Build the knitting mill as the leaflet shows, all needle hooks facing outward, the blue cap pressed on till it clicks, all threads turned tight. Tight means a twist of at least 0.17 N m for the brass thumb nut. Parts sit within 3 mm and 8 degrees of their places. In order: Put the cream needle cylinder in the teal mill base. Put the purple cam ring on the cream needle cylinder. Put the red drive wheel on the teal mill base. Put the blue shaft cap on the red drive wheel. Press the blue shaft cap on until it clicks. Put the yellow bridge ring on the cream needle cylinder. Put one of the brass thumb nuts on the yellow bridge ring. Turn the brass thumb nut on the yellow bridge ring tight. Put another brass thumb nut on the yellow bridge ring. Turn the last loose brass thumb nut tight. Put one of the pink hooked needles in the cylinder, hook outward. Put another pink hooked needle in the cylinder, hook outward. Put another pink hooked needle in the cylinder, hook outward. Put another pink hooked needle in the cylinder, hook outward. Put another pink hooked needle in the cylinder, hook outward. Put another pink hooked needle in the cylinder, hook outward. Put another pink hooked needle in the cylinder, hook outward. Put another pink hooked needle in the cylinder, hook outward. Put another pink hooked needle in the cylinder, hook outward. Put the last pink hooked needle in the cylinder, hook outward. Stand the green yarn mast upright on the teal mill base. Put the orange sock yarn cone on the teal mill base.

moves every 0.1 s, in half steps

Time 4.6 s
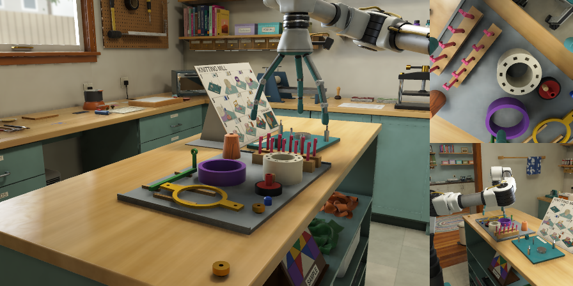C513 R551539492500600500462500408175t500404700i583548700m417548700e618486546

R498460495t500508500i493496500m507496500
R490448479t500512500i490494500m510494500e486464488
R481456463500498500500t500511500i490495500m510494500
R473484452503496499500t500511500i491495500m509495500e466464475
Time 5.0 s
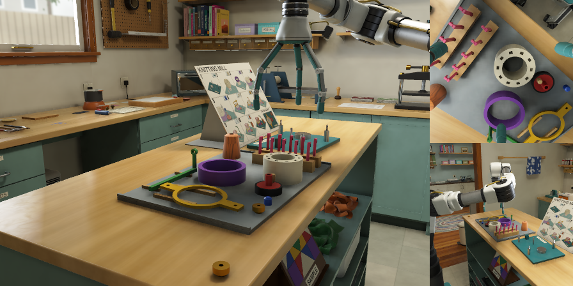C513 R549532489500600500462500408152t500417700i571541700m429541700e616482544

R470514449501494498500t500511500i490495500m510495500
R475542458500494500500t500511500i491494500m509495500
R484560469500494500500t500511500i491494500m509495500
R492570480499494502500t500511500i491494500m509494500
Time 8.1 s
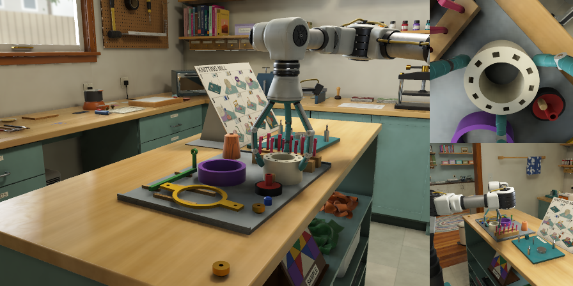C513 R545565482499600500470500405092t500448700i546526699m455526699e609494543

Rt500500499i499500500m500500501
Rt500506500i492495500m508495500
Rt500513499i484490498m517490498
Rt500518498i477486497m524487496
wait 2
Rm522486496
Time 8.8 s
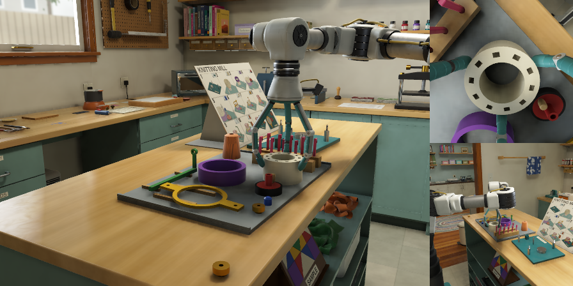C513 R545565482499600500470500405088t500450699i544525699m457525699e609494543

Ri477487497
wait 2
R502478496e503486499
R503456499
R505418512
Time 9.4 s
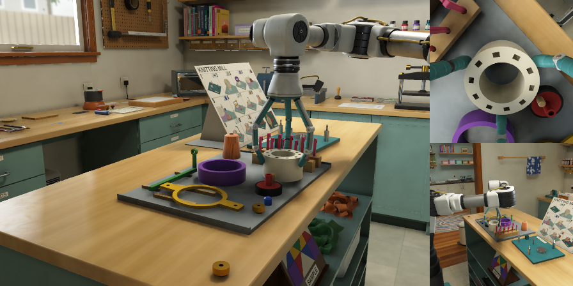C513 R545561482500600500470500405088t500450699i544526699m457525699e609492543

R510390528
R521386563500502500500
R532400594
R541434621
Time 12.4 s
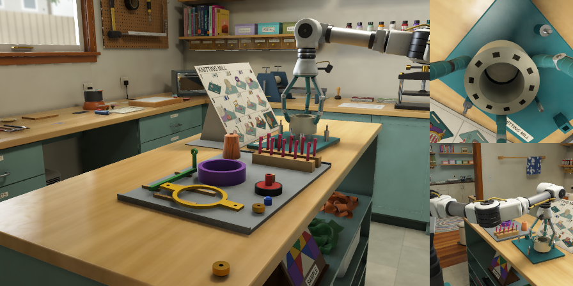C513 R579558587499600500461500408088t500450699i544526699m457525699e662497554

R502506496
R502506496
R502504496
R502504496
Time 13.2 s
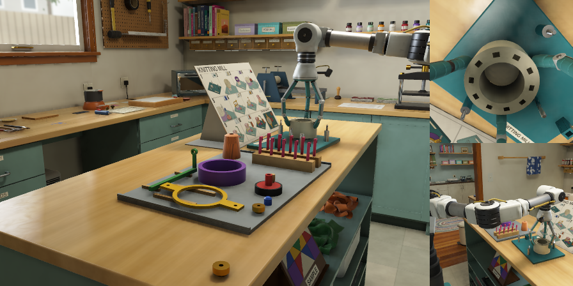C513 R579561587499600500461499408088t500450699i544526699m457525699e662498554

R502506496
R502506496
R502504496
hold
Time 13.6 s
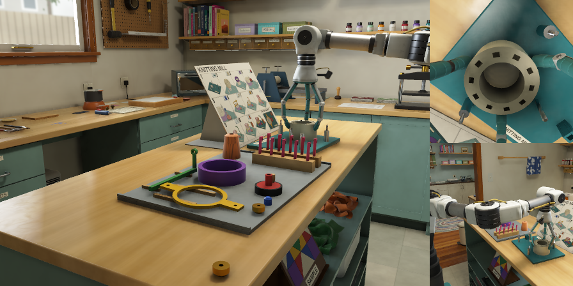C513 R579563587500600500461499408088t500450699i544526699m457525699e662498554

hold
R499498497t500512499i483491498m517490498
Rt500504500i494497500m506497500
Rt500499500i501500500m499500500
R502498496t500499500i501501500m499501500
Rt500498500i501501500m499501500
Rt500498500i502501500m498501500
Rt500494500i505502500m495502500
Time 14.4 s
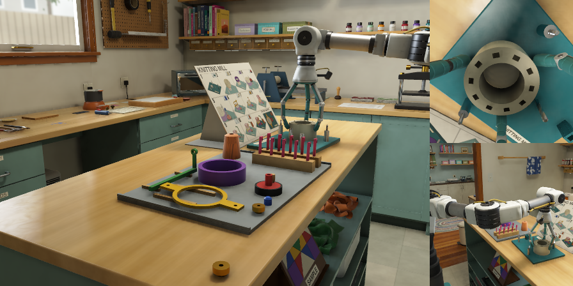C513 R579563587499600500461499408093t500447699i546527700m454527699e662498554

Rt500493500i505503500m494503500
hold
hold
R501494498
R501476498
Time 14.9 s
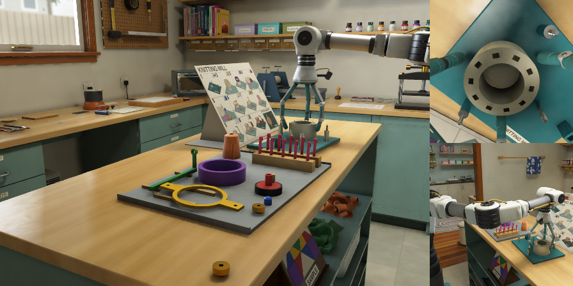C513 R579563587500600500461499408106t500440699i551530700m448530699e662498554

R497456492t500498500i502501500m498501500
R480434465t500492500i507504500m493504500
R460428434t500487500i512507500m489507500
R437440400
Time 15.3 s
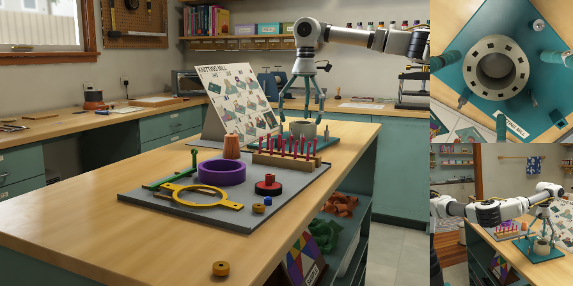C513 R577557585499600500461499408116t500435699i555532700m444532700e660496554

R421460378m495503500e441480501
R415480365e433482499
R410490361
R411496359
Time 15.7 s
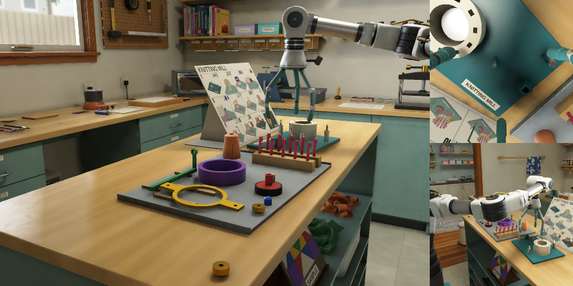C513 R563550563500600500461500408133t500427699i563537700m437536700e650493554

R413498360
R413498360
R410498361e402488481
R410498361500500500500
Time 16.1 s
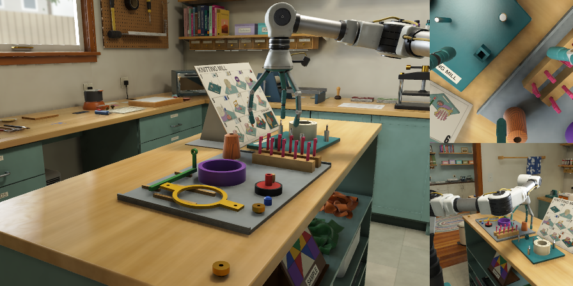C513 R550550544500600500461500408133t500427699i563537700m437536700e635492552

R410498361
R413496360
R413496360
R413496360
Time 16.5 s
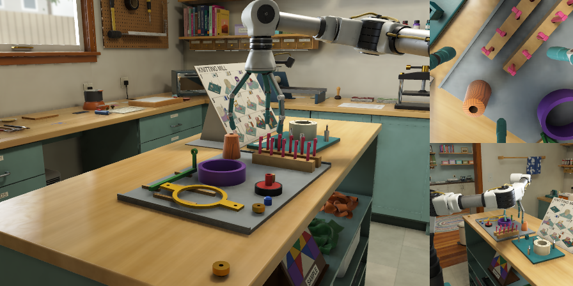C513 R533550519500600500461500408133t500427699i563537700m437536700e616489546

R412498362e390488438
R412504362
R413512364
R422534373
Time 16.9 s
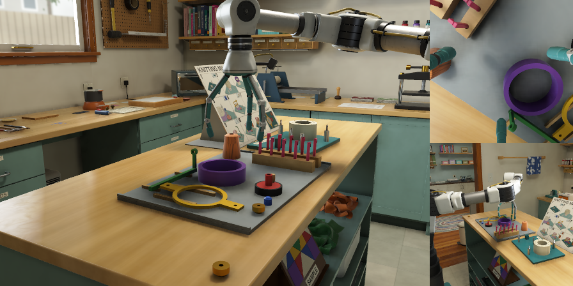C513 R518551497501600500461500408133t500427699i563537700m437536700e597487535

R432556392
R455564427
R477558461
R494536486
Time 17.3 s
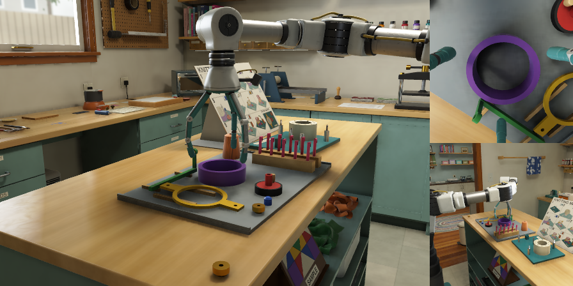C513 R509559483501600500461501408133t500427699i563537700m437536700e586492526

hold
hold
hold
hold
R500510496
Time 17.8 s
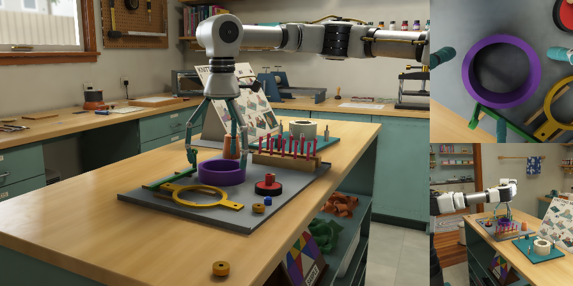C513 R508563482500600500461500408133t500427699i563537700m437536700e586493526

R500522496
R502532496
R501532498
R501522498
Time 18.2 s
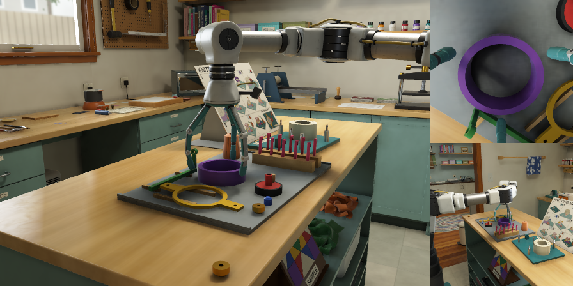C513 R508567482500600500461500408133t500427699i563537700m437536700e586495526

hold
hold
Rt500504500i498499500m502499500
Rt500506500i496498500m504498500
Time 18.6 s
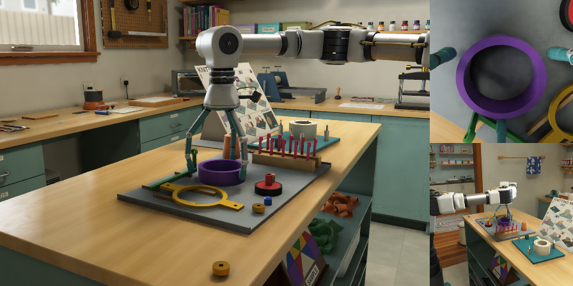C513 R508569482500600500461500408130t500429699i562536700m438536700e586496526

Rt500506500
Rt500506500i496497500m504497500
Rt500506500i496497500m504497500
Rt500506500i496497500m504497500
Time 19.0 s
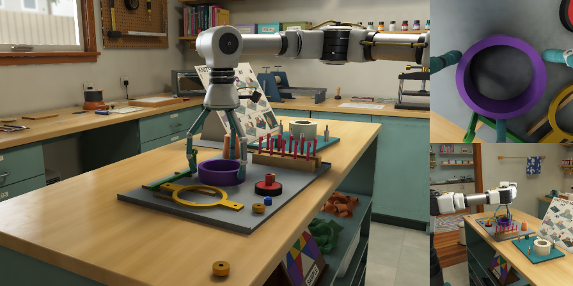C513 R508569482500600500461500408116t500437699i557533700m443533700e586496526

Rt500506500i496498500m504498500
Rt500506500i496498500m504498500
Rt500501500i496498500m504498500
Rt500505500i494496500m506496500
Rt500512500i486491500m514491500
Rt500519499i477487499m523487499
Rt500519499i477486499m524486499
hold
Ri477486499
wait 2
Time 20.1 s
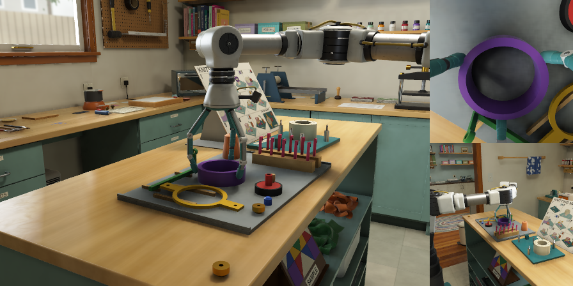C513 R508569482500600500461500408108t500443699i554531699m446531699e586496526

R504478497
R506456497
R519420503
R535394511
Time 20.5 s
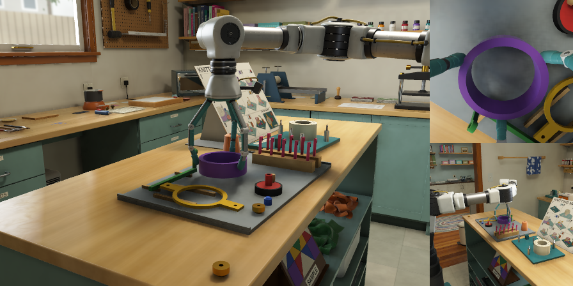C513 R509564482500600500461500408108t500443699i554531699m446531699e586493526

R559390538
R578402563
R591434590
R596460606
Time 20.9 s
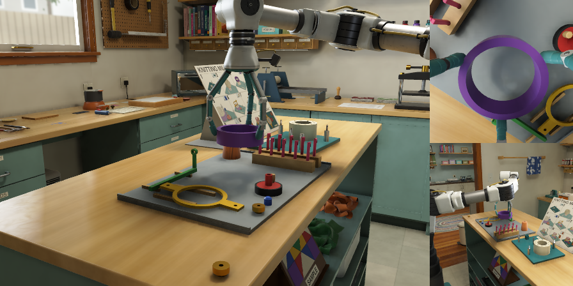C513 R522547493499600500461500408108t500443699i554531699m446531699e597487534

R595482617
R592490622e615506564
R590496626e613510556
R587496627e616510549
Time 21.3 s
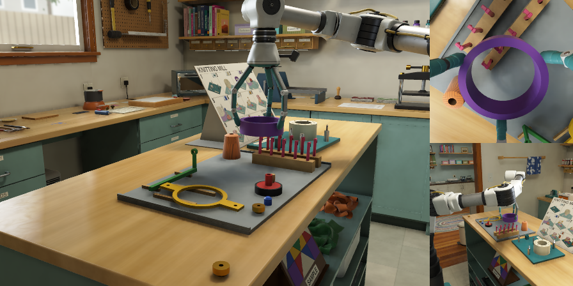C513 R537546514499600500461500408108t500443699i554531699m446531699e616487546

R587496627
R587496627
R587496627501502498500i476487499
R587498627
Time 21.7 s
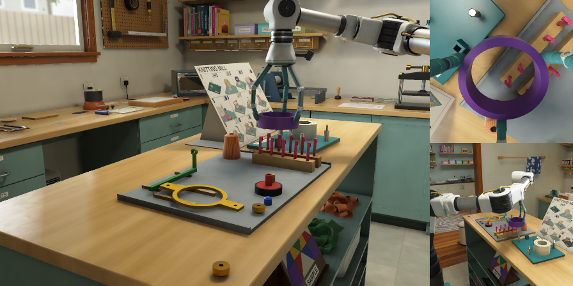C513 R551546535500600500461499408108t500443699i554532699m446531699e635490552

R586498628
R587498627
R587496627
R587496627e581510504
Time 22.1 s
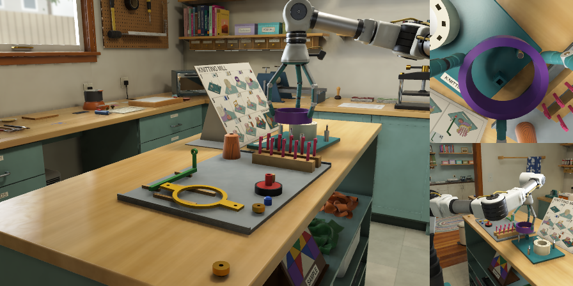C513 R564546553500600499461500408108t500443699i554532699m446531699e650493554

R584498629e570508500
R578500631e555506499
R563506630
R547512622
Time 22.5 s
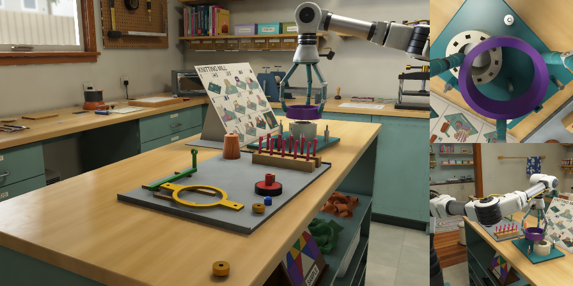C513 R578547578500600499461499408108t500443699i554532699m446531699e661494554

R525520590
R508524554
R499518520
hold
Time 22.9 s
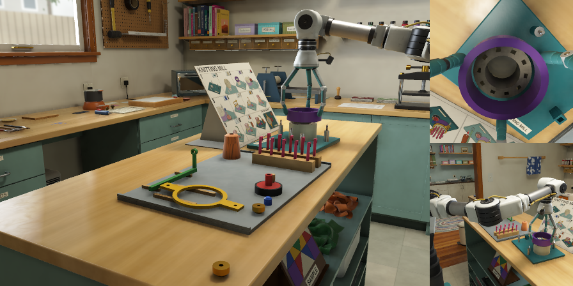C513 R580551588500600499461499408108t500443699i554532699m446531699e660495554

Rm524487499
hold
hold
R499498497
R499502497
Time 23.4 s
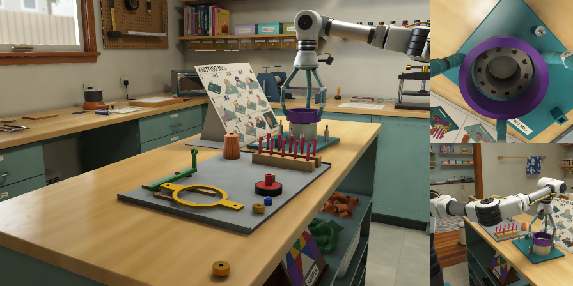C513 R579551588500600500460500408108t500443699i554532699m446532699e660495554

R497506496
R499508497
R499508497
R502506496
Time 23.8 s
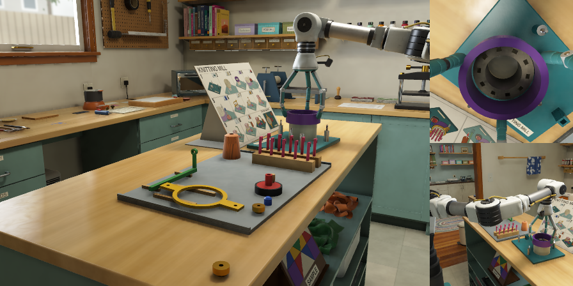C513 R579553588500600500460500408108t500443699i554532699m446532699e660496554

R502506496
R502508496
R502510496
R502510496
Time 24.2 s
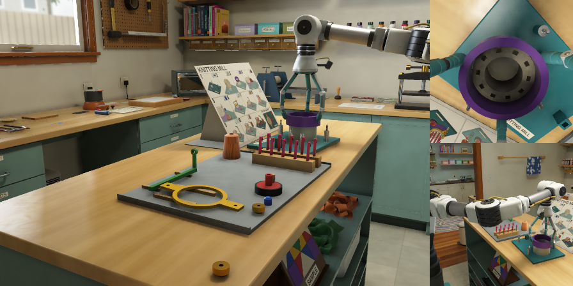C513 R579555588500600500460500408108t500443699i554532699m446532699e661496554

R502510496
R500510496
R500512496
R502512496
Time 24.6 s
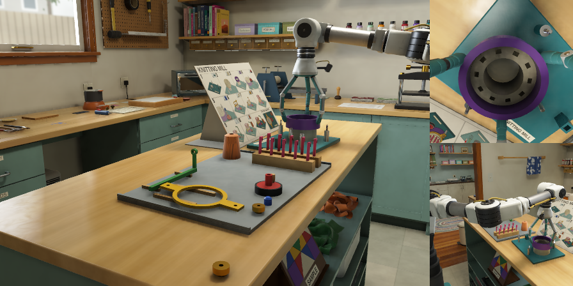C513 R579557588500600500460500408108t500443699i554532699m446532699e661497554

R502512496
R502510496
R501510498
R501510498
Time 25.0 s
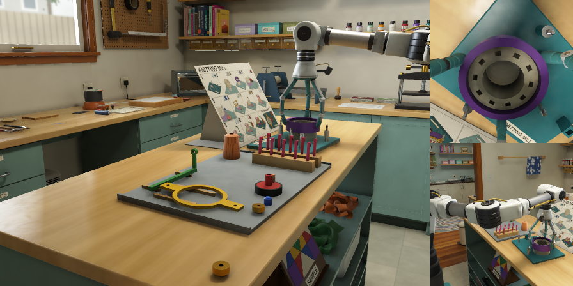C513 R579560588500600500460500408108t500443699i554532699m446532699e661497554

R501510498499500502500
R502510496
R502512496
R502512496
